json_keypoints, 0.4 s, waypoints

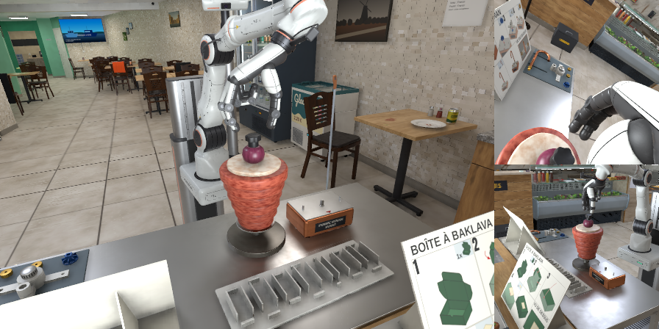R 538 -49 367, 2 -1 -100, -38 -93 0, 70, tips 21 21 177, 34 112 178, 9 112 178, -14 57 94, -30 55 85. Camera 1181 -394 571, -82 41 -40, 46 88 -4
{"arm": {"points": [536.4, -47.7, 486.6, 555.4, -7.0, 366.6, 521.3, -90.1, 366.6], "thumb": [20.9, 20.7, 176.8], "index": [33.7, 111.8, 177.9], "middle": [9.4, 111.7, 178.1], "ring": [-13.8, 57.4, 93.6], "little": [-30.1, 55.2, 84.9]}}

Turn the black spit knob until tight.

{"arm": {"points": [535.2, -49.1, 524.5, 555.6, -7.9, 404.9, 521.3, -91.1, 404.2], "thumb": [21.0, 20.4, 176.8], "index": [33.7, 111.6, 177.9], "middle": [9.4, 111.8, 178.0], "ring": [-13.9, 57.6, 93.0], "little": [-29.7, 55.1, 84.7]}}
